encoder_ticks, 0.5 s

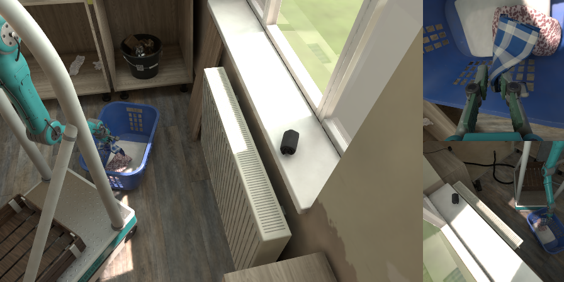R joints -17 -6 58 -1 -32 -87, 646 106 317, 33 9 -94, -91 -25 -34, 16. Camera -91 -977 1813, 56 30 -77, 53 -85 5
1850,1983,2704,2033,1683,1055,16

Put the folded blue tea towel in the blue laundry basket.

1855,2074,2529,2045,1674,1046,56
